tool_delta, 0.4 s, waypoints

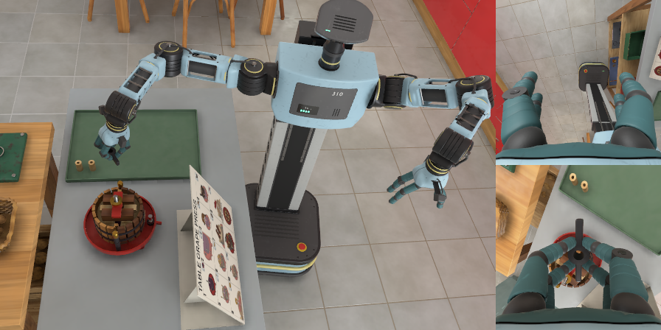R -292 1191 926, -24 97 3, 77 17 61, 5, tips 19 -9 130, 19 12 130, -19 12 131, -19 -10 130. L 579 1038 723, 0 100 0, -100 0 4, 112, tips 19 66 131, 19 -66 131, -19 -66 131, -19 66 131. Base. Camera 1453, 9 79 60, 99 -11 0

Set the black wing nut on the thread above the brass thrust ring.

R495498500500501500495t499512495i500483492m500482492r500516492 L506498503500499500500 B571520500
